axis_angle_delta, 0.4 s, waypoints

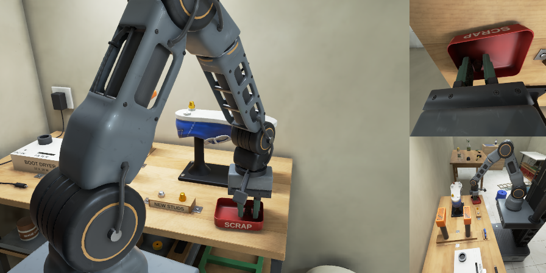R 406 -128 762, -1 1 -100, -25 97 1, 23. Base. Camera -197 -277 1203, 85 36 -39, 39 -92 -1

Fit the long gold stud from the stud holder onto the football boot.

position: 0.0 0.0 1.8; gripper: 3.0
base: 0.0 0.0 0.0
